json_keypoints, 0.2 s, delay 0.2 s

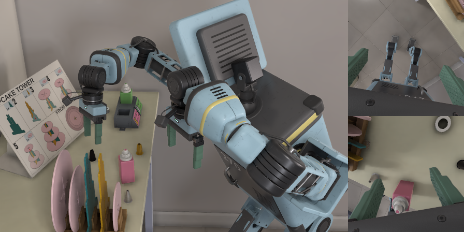R 446 -379 188, 14 14 -98, 3 -99 -14, 70. L 363 47 344, 0 0 -100, 0 -100 0, 110. Base. Camera 969 937 1096, -47 -72 -51, -84 54 0
{"right": {"points": [428.8, -396.7, 305.9, 444.6, -334.7, 194.7, 447.6, -424.2, 182.0]}, "left": {"points": [363.2, 47.2, 464.2, 363.3, -17.8, 344.2, 363.2, 112.2, 344.2]}, "base": [0.0, 0.0, 0.000]}

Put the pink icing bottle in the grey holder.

{"right": {"points": [402.4, -341.0, 301.9, 412.5, -285.3, 186.9, 409.5, -375.4, 178.6]}, "left": {"points": [362.7, 47.1, 464.9, 362.8, -18.0, 344.9, 362.7, 112.0, 344.8]}}
